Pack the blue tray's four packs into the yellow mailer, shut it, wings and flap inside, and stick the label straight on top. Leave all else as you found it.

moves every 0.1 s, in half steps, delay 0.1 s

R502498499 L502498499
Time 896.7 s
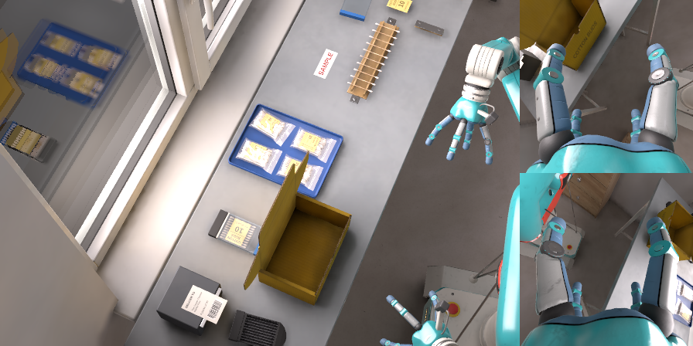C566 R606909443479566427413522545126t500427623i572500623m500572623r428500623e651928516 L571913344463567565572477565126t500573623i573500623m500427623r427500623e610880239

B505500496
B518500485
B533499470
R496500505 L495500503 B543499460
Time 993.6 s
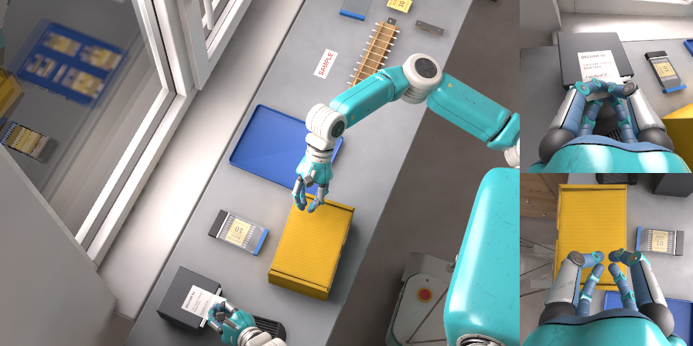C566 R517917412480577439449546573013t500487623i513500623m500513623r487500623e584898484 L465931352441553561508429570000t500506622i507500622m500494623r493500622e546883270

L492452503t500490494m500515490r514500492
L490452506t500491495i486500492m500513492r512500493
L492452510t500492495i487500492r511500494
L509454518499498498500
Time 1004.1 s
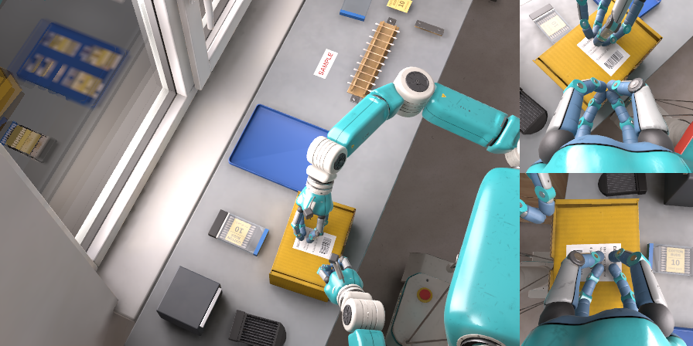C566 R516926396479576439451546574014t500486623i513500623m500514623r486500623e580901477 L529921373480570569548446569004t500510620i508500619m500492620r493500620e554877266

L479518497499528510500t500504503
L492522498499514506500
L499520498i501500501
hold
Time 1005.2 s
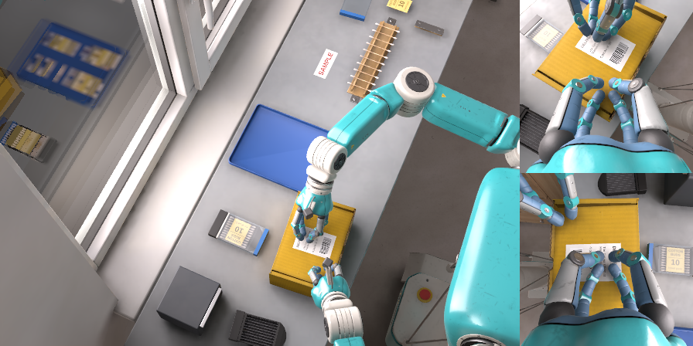C566 R516926396479576439451546574013t500486623i513500623m500513623r486500623e579901476 L526926373485569571559449562012t500514623i514500623m500488622r486500623e552880266

R477508467 Lm500496502
R477508465m500515505 L502506499
R485508481 Lm500495502
R496508505r500500499
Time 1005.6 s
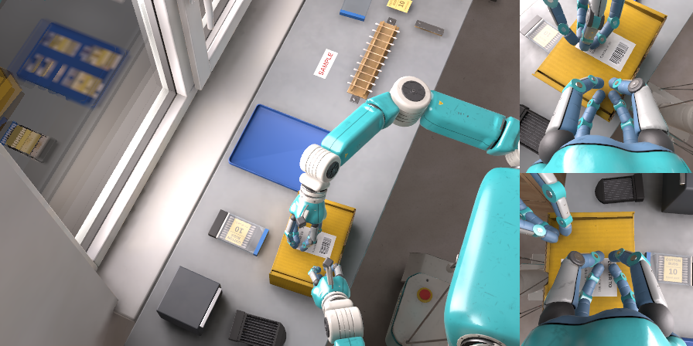C566 R512926391479576439451546574014t500486623i513500623m500514623r486500624e577900470 L526926373485569571559449562012t500514623i514500623m500488623r487500623e552880266

R505508526m500515505 Lm500494502
R510508538
R513506542 Lm500493502r499500501
R510508538 L502504499
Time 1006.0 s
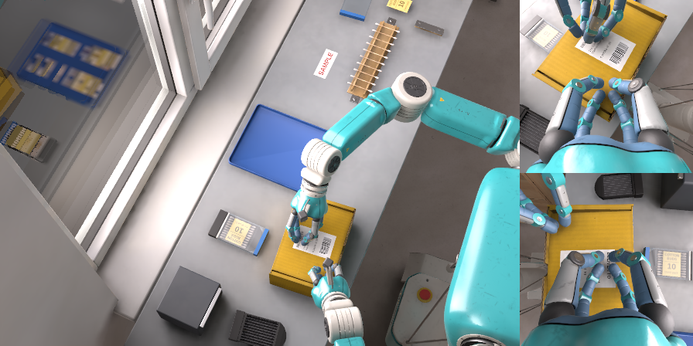C566 R513926396478576439450546574014t500486623i513500623m500514623r486500623e578901474 L526926373485569571559449562012t500514623i514500623m500488623r487500623e552880266

R515508526 Lm500492502
R524508511
R531508499 Lm500491503
R535510492 Lr499500500
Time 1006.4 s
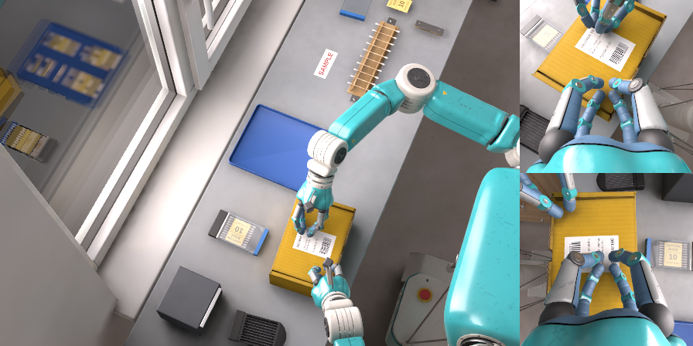C566 R517925400478576439450546574015t500486623i513500623m500515624r486500623e581901480 L526926373485569571559449562012t500514623i514500623m500488622r486500623e552880266

R527510483m500512504 Lm500491503
R509510473 Lm500491503
R496508464m500510503 Lm500491503
R490508462 L499506498m500491503
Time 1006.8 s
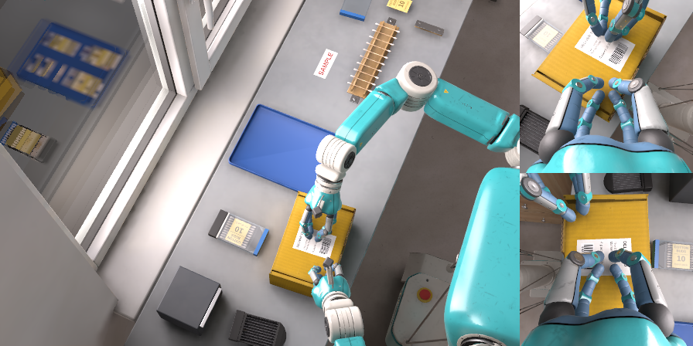C566 R521925396478576439451545574017t500486623i513500623m500517624r486500623e581900480 L526926373485569571559449562013t500514623i514500623m500487623r486500623e552880266

R490506462m500509503 Lm500490503
R488506463
R498508468m500508503
R515508479 Lm500490504
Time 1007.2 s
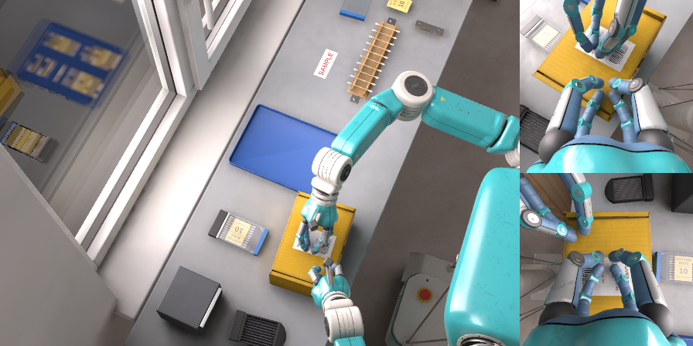C566 R519925389479576439451546574017t500486623i513500623m500517624r486500623e578900474 L526926373485569571559449562013t500514623i514500623m500487623r486500623e552880266

R528508484m500507502
R533508488m500506502 L501504497m500489504
R531508499 Lr501500500
R522506516m500505502 Lr501500500
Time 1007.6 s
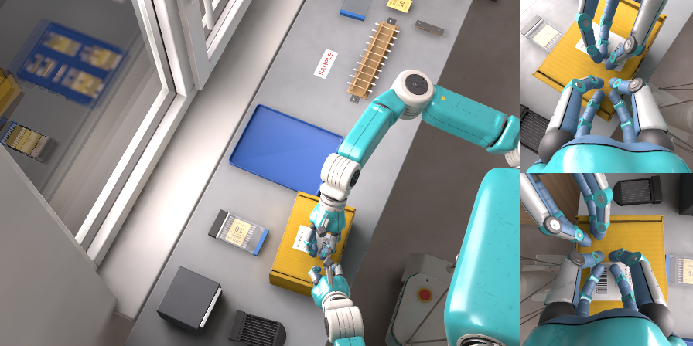C566 R524926386478576439451546574016t500486623i513500623m500516624r486500623e579899474 L526926373485569571559449562013t500514623i514500623m500487624r486500623e552879266

R514506529 Lr501500500
R510504534m500505502 Lr499500500
R511504536 L499506498r499500500
R511506536 Lm500489502
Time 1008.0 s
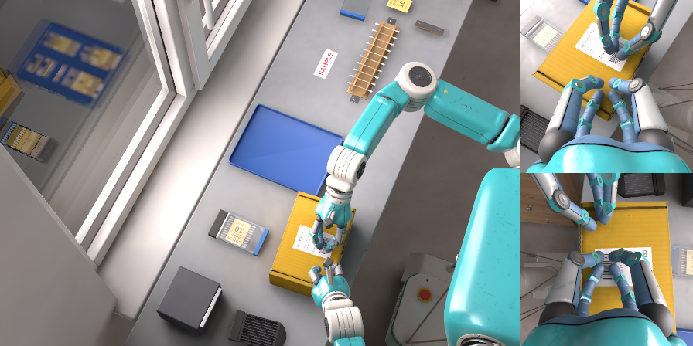C566 R527926392479576439451546574014t500486623i513500623m500514623r486500623e582900482 L526926373485569571559449562014t500514623i514500623m500487624r486500623e552880266

R508506528
R504504514
hold
hold
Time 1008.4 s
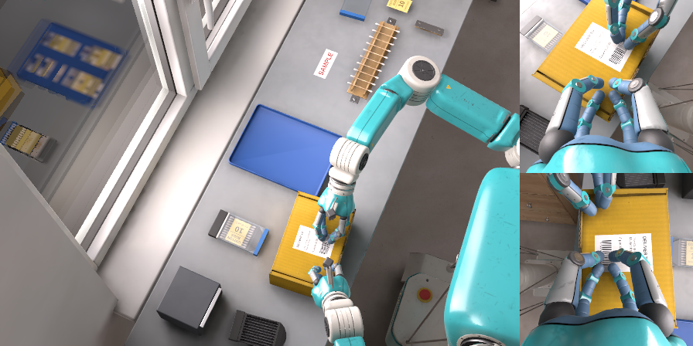C566 R529926396479576439451546574012t500486623i513500623m500512623r486500623e584900484 L526926373485569571559449562013t500514623i514500623m500487622r486500623e552880266

R501504502503500505500m500509503
R503506501505502516500 Lm500488504
R502506499506502517500
R499506498m500509503
